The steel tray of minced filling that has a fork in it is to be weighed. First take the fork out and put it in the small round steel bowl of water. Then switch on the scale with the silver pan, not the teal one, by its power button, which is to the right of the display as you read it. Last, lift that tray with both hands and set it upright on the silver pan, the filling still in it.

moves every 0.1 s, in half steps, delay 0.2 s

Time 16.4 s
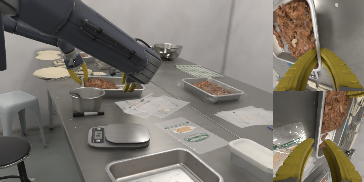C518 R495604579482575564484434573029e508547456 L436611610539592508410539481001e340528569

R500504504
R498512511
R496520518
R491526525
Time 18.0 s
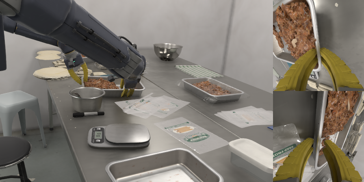C518 R493613588482575564484434573029e493547468 L436611610538592508410539482001e340527569

hold
hold
hold
hold
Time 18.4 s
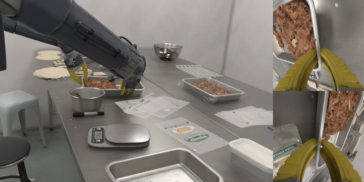C518 R493613588482575564485434574003e493547468 L436611610538592507410539481001e340527569

L499496497
R497494501 L499494497502502501500
R497488501 L499490497503502502500
R497480501503500499500 L498482499504502500500
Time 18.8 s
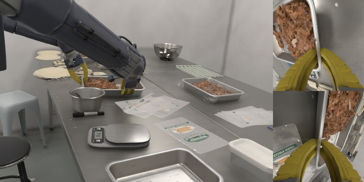C518 R493613588482576563484435574002e493546468 L436611610538592508410539482001e340527569

R498468503502500497500 L498476499501502498500
R498460503 L498472499499502497500
R499452502500500496500 L500472500498502496500
R499458502 L498476499
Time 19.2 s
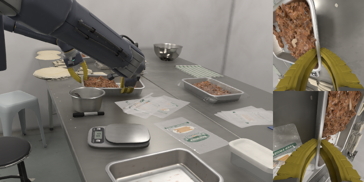C518 R493610588484576563484435575002e495546467 L435608610539592509410540482001e339526569

R499466502e508496498 L498480499
R499478502503498499500e502502497 L498486499
Re502502497
hold
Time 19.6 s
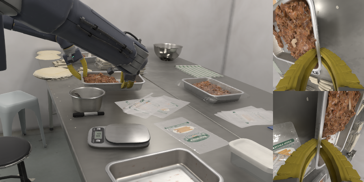C518 R493605588485577561482437575002e498543467 L435604610541591508411542481001e337525569

hold
R500486500 L499488497
R498476499 L499480497
R499460497 L500464496
R501448494 L501450491
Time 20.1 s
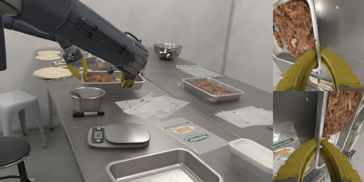C518 R493604588486577562482437575002e498543466 L435604610541591508411542481001e337524569

R504432482 L505432477
R508426465502498501500 L508426460500502500500
R516430444502496501500 L514432436500500500500
R520446426 L518446415
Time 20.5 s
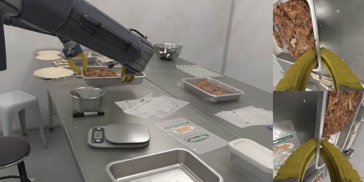C518 R493595586486577562481437575002e504540464 L435595608541591509411542481001e334520570

R525464410503494502500 L523466399499500502500
R528480402503494502500 L524482390499498502500
R527492399501494503500 L524494385499498502500
R527494399501494503500 L523496387499498502500
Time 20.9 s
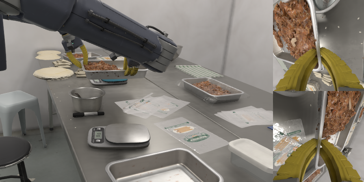C518 R497584572484577562479436574002e520537451 L439584593541591510412542479001e331516571

R527496399502494501500 L524498385499500502500
R529496400502494501500e544514403 L526496387499500502500
R529496400502494501500e538512401 L525496388499500502500
R529494400502494501500e536504400 L525496388499500502500
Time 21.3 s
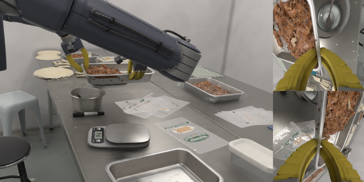C518 R503584552482577561477437574002e532538431 L444584570540591512413542475001e335518571

R527496399502494501500e534498399 L524498385499500502500
R527494399503494502500e530494399 L525496388499498502500
R527496399e526492398 L525496388
R529496400502496501500 L525496388499500502500
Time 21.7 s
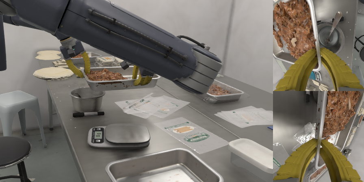C518 R509584531479577560473437573002e540539412 L449584547540591513414542471001e346522571

R529496400502494501500 L525496388499498502500e602510491
R527496399501494503500 L526496387e626464494
R528494398502496501500 L526496387501500503500e655412493
R527494399502496501500 L525496388501500503500e674386478
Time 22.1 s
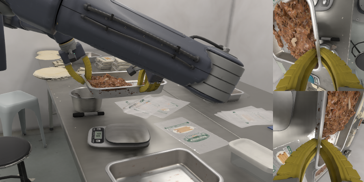C518 R514584511477577559471436571002e544536391 L454584524540591514415542468001e364526570

R526500401502496501500 L524500393501500503500e676392456
R526506405503496502500 L522506396499500502500e667412436
R524518412503496502500 L521520402e655428422
R522530419 L519532413500502504500e636444413
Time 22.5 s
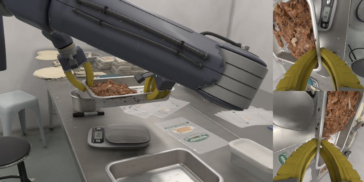C518 R520584491474577558468437571002e546532371 L460584501540590517417543465001e397508565

R518542429 L516542425500502504500e624454407
R516548437501500503500 L513548437e610458403
R512552446 L511550448e596462402
R510550457 L509550459e586464400
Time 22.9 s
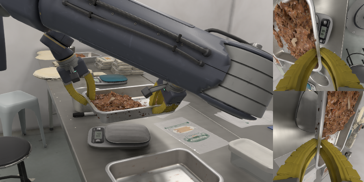C518 R524591474473577558466436569002e543529355 L464591483539591517417542463002e426497548

R506544471 L505544470e580454394
R504536486 L501536484e577434376
R500526496 L500524496e563436384
R501516498 L500514500e543452409
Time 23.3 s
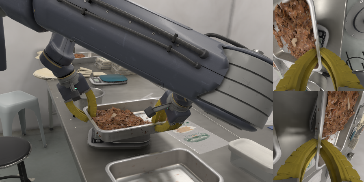C518 R527602465472577557467436569002e541531349 L466602474539591517417542463001e444490528

R500506500 Le522476450
Le508490479
Le505496489
Le505498489
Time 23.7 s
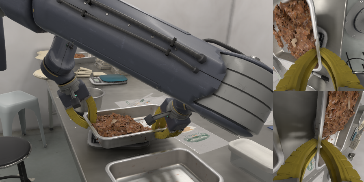C518 R527606465472577557467436570002e540533349 L466606474539591517417542463001e453480510

Le505496489
Le505496489
R499502502503500499524 L498502499502502501524e505496489
hold
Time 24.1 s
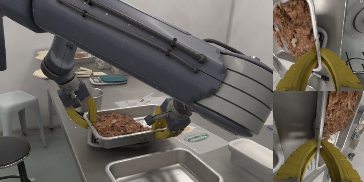C518 R527606465472577557467436570002e540533349 L466606474539591517417542463001e453480510

hold
R498500499
L500500500
hold
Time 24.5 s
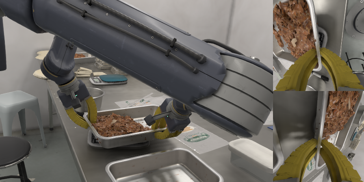C518 R527606465473577558467436569002e540533349 L466607474539591517417542463008e454480510

hold
hold
R501500498
R504492493 L500492500e501486491
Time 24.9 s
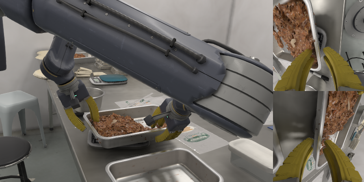C518 R526606465473577558467436569031e540533349 L466606474538591517417542464030e454480509

R506482487500500500505 L494478499500500500505e501474487
R512464477497500501500 L484458495e490466508
R515446469494500499525 L475440491499500502525e475466541
R516426467489500495500 L476422492496498507500e458460568
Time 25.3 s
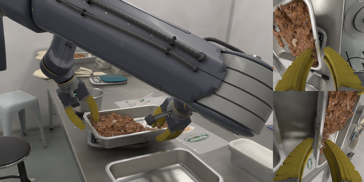C518 R527605463473576558467436569031e540531347 L466604473538591517416542464031e454477508

R513416471482500491536 L481410493495498511537e445456581
R511416479480500490500 L487410494494500513500e443458577
R508426484480500490516 L489422495494500513518e449456555
R507446488484500495500 L492442497496500510500
